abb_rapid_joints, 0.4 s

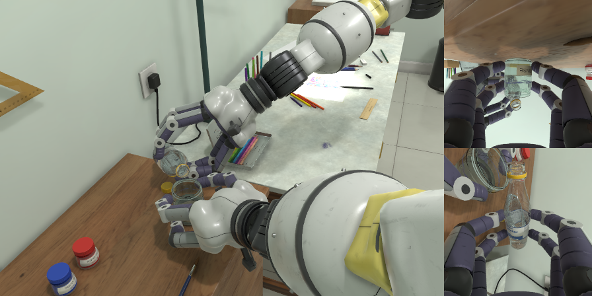R joints 91 -7 -108 59 54 -28 69, 968 321 85, 64 55 -54, 54 17 82, 52, tips 29 -39 234, 29 38 234, -29 39 234, -29 -40 234. L joints -59 128 24 110 -35 -23 53, 865 407 48, 81 -38 -45, 42 91 0, 62, tips 29 44 234, 29 -43 234, -29 -44 234, -29 44 234. Torso joints 585. Camera 463 926 653, 42 -70 -57, -88 -47 -6
T_ROB_R: MoveAbsJ [90.8,-6.6,-107.5,59.1,53.9,-27.7,68.7], vmax, fine, tool0;
T_ROB_R: g_MoveTo 51.7;
T_ROB_R: Set_thumb [29.4,-39.1,234.3];
T_ROB_R: Set_index [29.5,38.2,233.6];
T_ROB_R: Set_middle [-29.5,38.7,233.8];
T_ROB_R: Set_ring [-29.5,-40.2,234.1];
T_ROB_L: MoveAbsJ [-59.1,128.5,23.9,109.5,-34.7,-22.7,53.2], vmax, fine, tool0;
T_ROB_L: g_MoveTo 62.0;
T_ROB_L: Set_thumb [29.3,44.1,234.3];
T_ROB_L: Set_index [29.5,-43.5,234.2];
T_ROB_L: Set_middle [-29.5,-43.6,233.9];
T_ROB_L: Set_ring [-29.5,43.8,234.5];
Set_torso [585.0];

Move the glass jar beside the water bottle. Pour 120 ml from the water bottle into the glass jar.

T_ROB_R: MoveAbsJ [90.5,-6.2,-106.8,58.5,58.8,-26.4,66.2], vmax, fine, tool0;
T_ROB_R: g_MoveTo 37.1;
T_ROB_R: Set_thumb [29.4,-31.2,232.3];
T_ROB_R: Set_index [29.5,30.3,231.5];
T_ROB_R: Set_middle [-29.5,29.2,231.7];
T_ROB_R: Set_ring [-29.5,-29.3,231.2];
T_ROB_L: MoveAbsJ [-59.1,128.4,23.9,109.6,-34.7,-22.7,53.2], vmax, fine, tool0;
T_ROB_L: g_MoveTo 47.3;
T_ROB_L: Set_thumb [29.3,38.5,233.2];
T_ROB_L: Set_index [29.5,-33.8,232.2];
T_ROB_L: Set_middle [-29.5,-34.8,232.3];
T_ROB_L: Set_ring [-29.5,32.9,232.4];
